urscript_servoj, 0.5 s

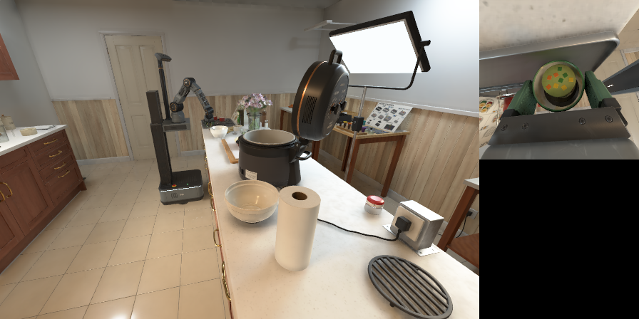R joints 36 32 117 32 59 28, 382 -125 45, -2 59 -81, -100 -4 0, 81. Torso joints 568. Base. Camera 204 -2320 545, 21 89 -40, 97 -24 -1
servoj([0.6246, 0.5660, 2.0341, 0.5669, 1.0382, 0.4920])
rq_move(35)
set_torso([0.568])
set_base([0.000, 0.000, 0.0000])

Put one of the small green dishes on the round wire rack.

servoj([0.7157, 0.7579, 1.8783, 0.6646, 1.3580, 0.3746])
set_base([0.000, 0.000, 0.0005])
